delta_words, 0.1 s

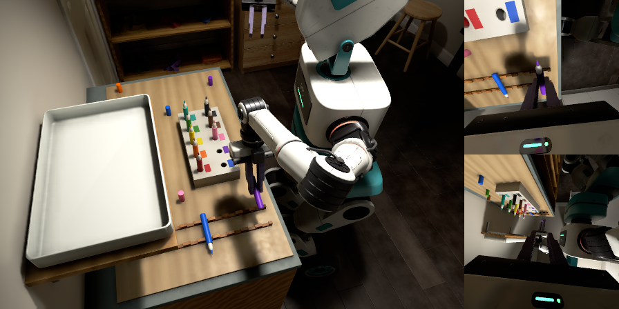R 94 659 1132, -8 37 -93, 100 0 -8, 31. L 73 820 547, 7 96 -27, 96 0 26, 17. Base. Camera 929, 0 77 64, 100 0 0

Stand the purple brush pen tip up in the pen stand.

R right 0 L left 11 up 18 away 17 tipaway 9 tipleft 3 close 17
